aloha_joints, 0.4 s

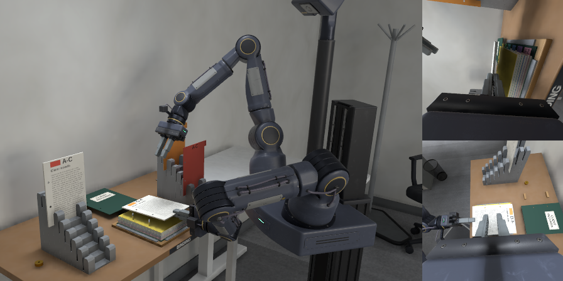R joints 6 7 -17 118 32 33 91, 445 -273 279, 48 38 -79, 62 -78 0, 18. L joints 4 98 23 109 141 74 -140, 405 -169 85, 62 -78 -6, -4 4 -100, 3. Torso joints 577. Base. Camera 718 1175 746, -29 -92 -27, -95 29 4
[0.075, 1.707, 0.393, 1.907, 2.454, 1.284, -2.438, 0.03, 0.104, 0.127, -0.291, 2.065, 0.561, 0.583, 1.580, 0.17, 0.577, 0.000, 0.000, 0.000]

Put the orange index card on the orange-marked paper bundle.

[0.096, 1.677, 0.380, 1.899, 2.430, 1.259, -2.402, 0.00, 0.166, 0.005, -0.345, 1.901, 0.538, 0.876, 1.590, 0.13, 0.577, 0.000, 0.000, 0.000]
